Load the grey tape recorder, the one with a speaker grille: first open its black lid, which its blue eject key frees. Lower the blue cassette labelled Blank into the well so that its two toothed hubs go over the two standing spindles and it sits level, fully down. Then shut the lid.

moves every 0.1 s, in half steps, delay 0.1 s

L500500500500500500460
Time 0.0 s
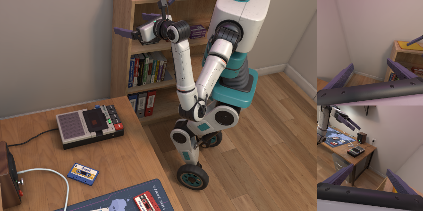C545 R524667596438548437425489565128e613663688 L494656508440537571572487568128e559699442

L495510496499496497460
L489528490498488493460
L481546481495480490460
L477558475494474487460
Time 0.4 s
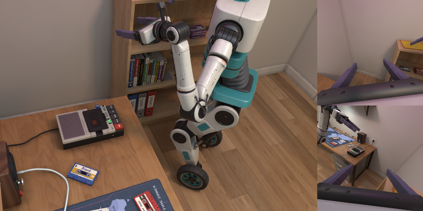C545 R524667596438548437425489565128e613663688 L492660506437540566567485573090e560700442

L473564474493470485460
L472566471493470483460
L474566470493470483460
L474566470493470485460
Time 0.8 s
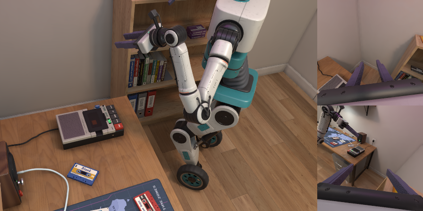C545 R524667596438548437425489565128e613663688 L486674500430551549547483586037e564703442

L476566473493470485473
L476566473493470485500
L476566471493470485500
L476566471493468483500
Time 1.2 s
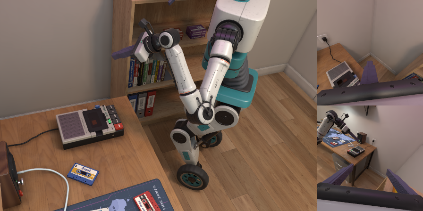C545 R524667596438548437425489565128e613663688 L480689494427562529524484596000e567702441

L476566471493468483500
L478564471493470485500
L480564472493470485500
L478564471494470485500
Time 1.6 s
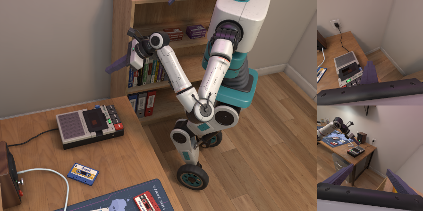C545 R524667596438548437425489565128e613663688 L475704488431572508499488599000e566698438

L480566472494470485500
L480564472493470483500
L481560475493472485500
L483554475494476487500
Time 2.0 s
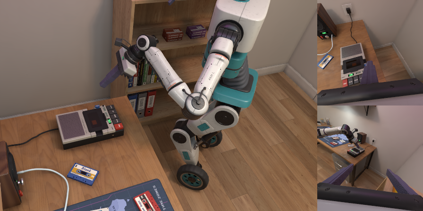C545 R524667596438548438425489565128e613663688 L470718482441580489474495596000e559691438

L489544482497482490500
L493528489498488493500
L496516494499492496500
hold
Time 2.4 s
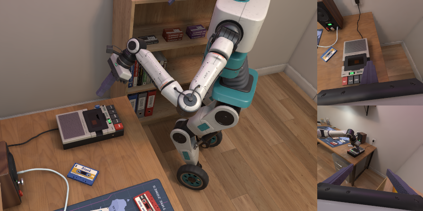C545 R524667596438548438425489565128e613663688 L467727478449583479462500592000e553692441

L500502500
hold
L500500500498500499500
hold
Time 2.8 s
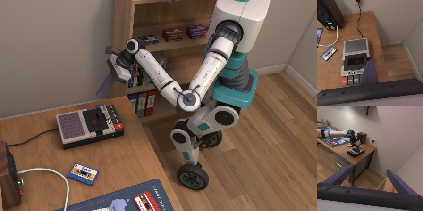C545 R524667596438548437425489565128e613663688 L467727478449583479461500592000e553692441

L500500500500500500500
hold
hold
L492522497
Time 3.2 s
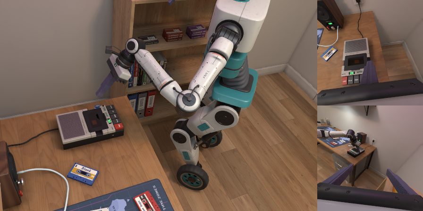C545 R524667596438548437425489565128e613663688 L467727478449583478461500592000e553692441

L485542493
L484548492
L487540494
L492530497
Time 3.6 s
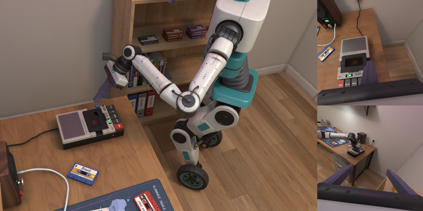C545 R524667596438548437425489565128e613663688 L464736477449584478461500592000e553694442

L496520501
L497512501
L499508504
L499506504
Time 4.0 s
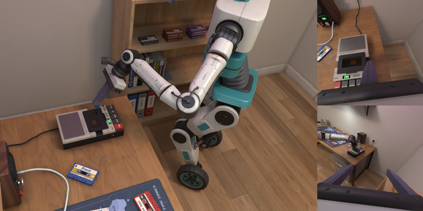C545 R524667596438548437425489565128e613663688 L464740477449583478461500592000e554696443

L502504505
L516490508
L536480512
L554486508
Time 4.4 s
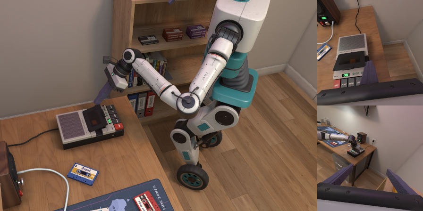C545 R523667596438548437425489565128e613663688 L466739478449583478461500592000e554696443

L564500499
L553508469
L536512445
L525510445
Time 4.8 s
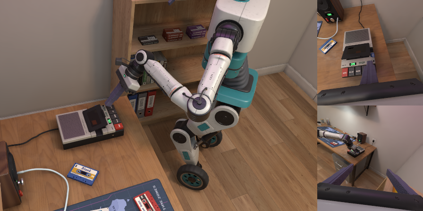C545 R524667596438548437425489565128e613663688 L478739474449583479461500592000e563691436

L519508456
L509504473
hold
hold
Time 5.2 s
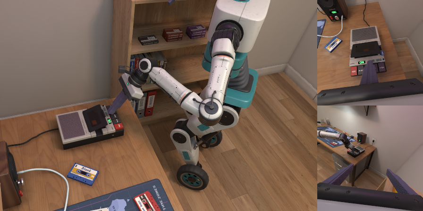C545 R524667596438548437425489565128e613663688 L481740466449583479461500592000e573692433

hold
L487502494
L473502487
L470496488
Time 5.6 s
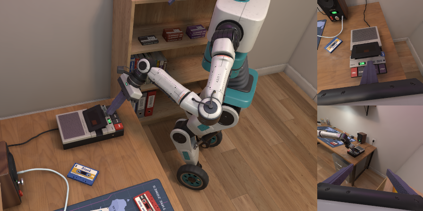C545 R524667596438548437425489565128e613663688 L479740465449583479461500592000e572692433

L474488489
L476476490
L474468489
L469468485
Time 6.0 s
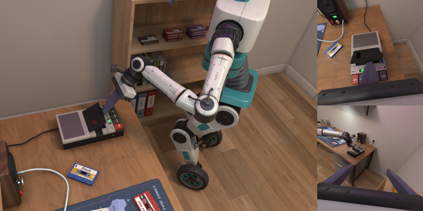C545 R524667596438548437425489565128e613663688 L473736463449584479461500592000e568689433

L460468482
L454472480
L452478479
L456486481
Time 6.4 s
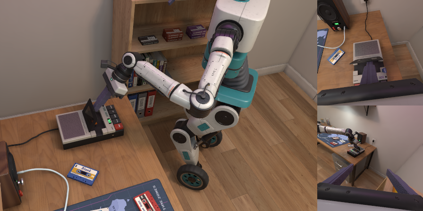C545 R524667596438548437425489565128e613663688 L464730459450584478461500592000e562682433

L463492485e478470501
L480498491e489484501
hold
hold
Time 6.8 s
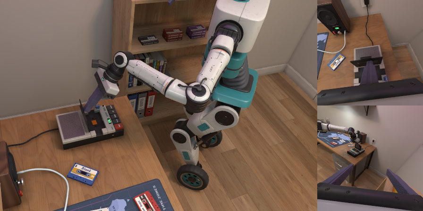C545 R524667596438548437425489565128e613663688 L458729456450584478461500592000e557676433

L499500502
hold
hold
L516492501500506500500e521514494
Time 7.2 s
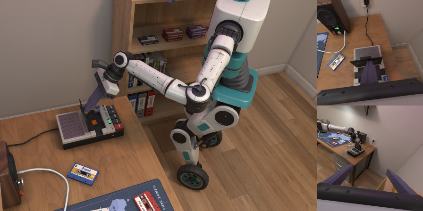C545 R524667596438548437425489565128e613663688 L458729457449583478461500592000e557676433

L534482499499512502500
L541490472499520502500
L540502440501526503500
L538510418501530503500
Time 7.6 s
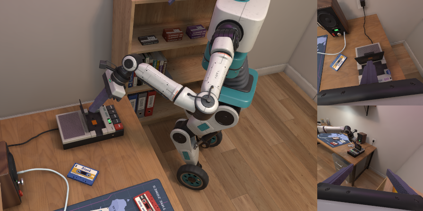C545 R524667596438548437425489565128e613663688 L465726453446583485473499596000e566685432

L539510410499532504540
L535514409496532505540
L528518410497532503540
L514526410499532504540
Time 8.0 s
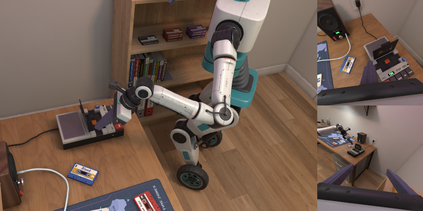C545 R524667596438548437425489565128e613663688 L473729433441581499497499600000e583698434

L501534410499528504540
L487540413499524504540
L475542418497524501540
L472544427497522501537
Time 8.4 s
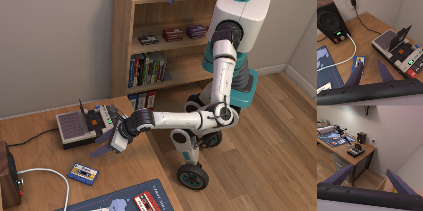C545 R524667596438548437425489565128e613663688 L472737413441579512518498598063e582697434

L473540436497518503500
L481528451497512501500
L488516468497506501500
L493508483
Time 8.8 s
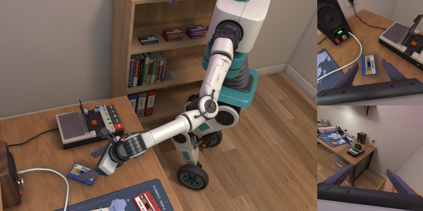C545 R524667596438548437425489565128e613663688 L466744401441579520530499595090e566689434

L496504492498502499500
L499502497
hold
hold
